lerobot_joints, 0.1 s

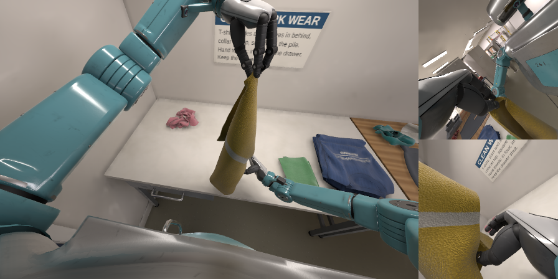R joints 49 35 -104 75 54 43 93, 424 -38 1011, -12 99 0, 99 12 0, 53, tips 15 13 124, 21 81 125, 4 80 125. L joints 91 3 -46 53 124 -103 -59, 413 -32 1403, -26 -33 -91, 56 71 -42, 0, tips 21 -35 125, 22 -50 126, 5 -45 124. Torso joints 481. Base. Head 10 50. Camera 100 13 1533, 63 11 -77, 18 -98 0
{"right_j1.pos": 49.0, "right_j2.pos": 35.2, "right_j3.pos": -104.0, "right_j4.pos": 74.6, "right_j5.pos": 53.6, "right_j6.pos": 43.2, "right_j7.pos": 93.2, "right_grip.pos": 55, "right_thumb_x.pos": 15.1, "right_thumb_y.pos": 12.8, "right_thumb_z.pos": 124.1, "right_index_x.pos": 21.0, "right_index_y.pos": 80.8, "right_index_z.pos": 125.2, "right_middle_x.pos": 4.0, "right_middle_y.pos": 80.4, "right_middle_z.pos": 125.1, "left_j1.pos": 90.6, "left_j2.pos": 2.9, "left_j3.pos": -45.7, "left_j4.pos": 53.0, "left_j5.pos": 123.7, "left_j6.pos": -103.2, "left_j7.pos": -59.4, "left_grip.pos": 0, "left_thumb_x.pos": 20.6, "left_thumb_y.pos": -35.0, "left_thumb_z.pos": 124.6, "left_index_x.pos": 22.0, "left_index_y.pos": -50.5, "left_index_z.pos": 125.7, "left_middle_x.pos": 4.9, "left_middle_y.pos": -44.9, "left_middle_z.pos": 124.0, "t1.pos": 480.7, "forward.pos": 0.0, "left.pos": 0.0, "turn_left.pos": 0.0, "pan.pos": 10.1, "tilt.pos": 50.0}

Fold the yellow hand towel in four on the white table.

{"right_j1.pos": 49.0, "right_j2.pos": 35.3, "right_j3.pos": -104.0, "right_j4.pos": 74.7, "right_j5.pos": 53.6, "right_j6.pos": 43.2, "right_j7.pos": 93.1, "right_grip.pos": 56, "right_thumb_x.pos": 15.2, "right_thumb_y.pos": 12.5, "right_thumb_z.pos": 124.1, "right_index_x.pos": 20.9, "right_index_y.pos": 80.3, "right_index_z.pos": 124.9, "right_middle_x.pos": 4.1, "right_middle_y.pos": 80.4, "right_middle_z.pos": 125.1, "left_j1.pos": 90.7, "left_j2.pos": 2.9, "left_j3.pos": -45.7, "left_j4.pos": 52.9, "left_j5.pos": 123.7, "left_j6.pos": -103.2, "left_j7.pos": -59.4, "left_grip.pos": 0, "left_thumb_x.pos": 20.5, "left_thumb_y.pos": -72.8, "left_thumb_z.pos": 105.7, "left_index_x.pos": 17.9, "left_index_y.pos": -23.5, "left_index_z.pos": 111.4, "left_middle_x.pos": 5.3, "left_middle_y.pos": -34.3, "left_middle_z.pos": 118.0, "t1.pos": 480.7, "forward.pos": 0.0, "left.pos": 0.0, "turn_left.pos": 0.0, "pan.pos": 10.1, "tilt.pos": 50.0}
